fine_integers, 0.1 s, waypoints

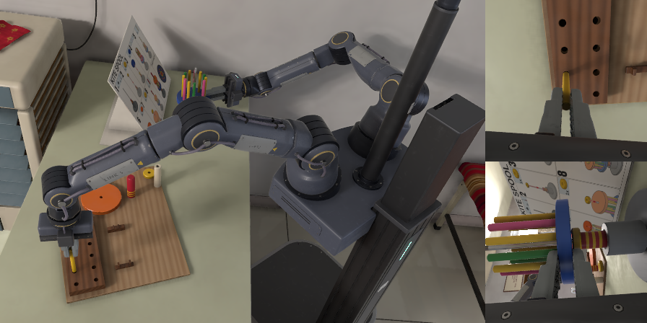R 577 111 110, 19 98 0, 0 0 -100, 14. L 249 771 112, 0 0 -100, -49 -87 0, 8. Base. Camera -441 1001 1100, 49 -54 -69, -64 -75 14
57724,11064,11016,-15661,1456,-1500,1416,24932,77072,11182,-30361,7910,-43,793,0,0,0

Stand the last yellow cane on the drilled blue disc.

57721,11057,11038,-15677,1576,-1461,20,27610,71372,15985,-29799,9778,-29,0,-2,-1,-2
